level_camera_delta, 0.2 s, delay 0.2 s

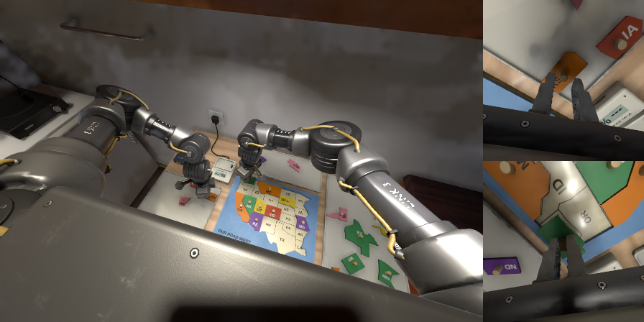R 33 673 354, 0 100 0, -69 0 -72, 10. L -150 676 281, 0 100 0, -9 0 100, 24. Base. Camera 727, 0 83 56, 100 0 0

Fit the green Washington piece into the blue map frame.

R501517500500500500490 L501519501 B500500500
